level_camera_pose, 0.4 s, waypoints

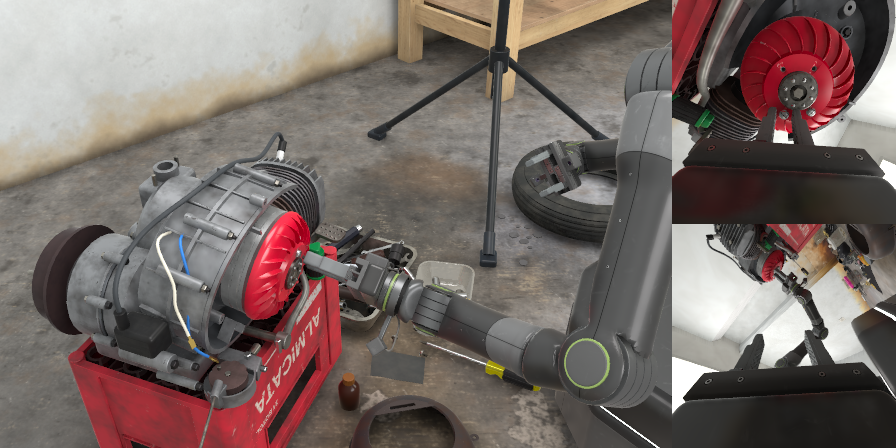R 391 802 1279, -63 -23 -74, 38 74 -56, 58. L -65 711 903, -90 -18 39, -11 -78 -61, 22. Camera 1117, -2 58 82, 100 4 0
R598700570437477426538574444058 L484678476410482539489422439022

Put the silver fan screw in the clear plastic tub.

L484678476410482539489422439000
